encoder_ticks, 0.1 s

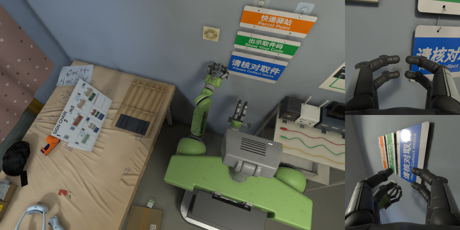R joints -37 -9 16 85 11 66 115, 519 1 264, 67 -1 75, 75 -2 -67, 39, tips 18 -27 147, 18 27 147, -18 28 146, -18 -27 146. L joints 4 -18 69 94 33 -65 99, 634 185 421, 99 -15 0, -15 -99 0, 10, tips 18 13 130, 18 -13 131, -18 -13 130, -18 13 131. Torso joints 595. Base. Camera -159 133 1416, 38 20 -90, 32 -94 -7
1631,1951,2225,3016,2175,2800,3353,39,18,-27,147,18,27,147,-18,28,146,-18,-27,146,2098,1840,2830,3121,2426,1308,3169,10,18,13,130,18,-13,131,-18,-13,130,-18,13,131,595,0,0,2048

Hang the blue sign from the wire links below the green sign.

1624,1946,2222,3020,2168,2816,3346,39,18,-27,147,18,27,147,-18,27,147,-18,-28,147,2098,1841,2830,3121,2426,1308,3170,10,18,13,130,18,-13,131,-18,-14,130,-18,13,131,595,0,0,2048
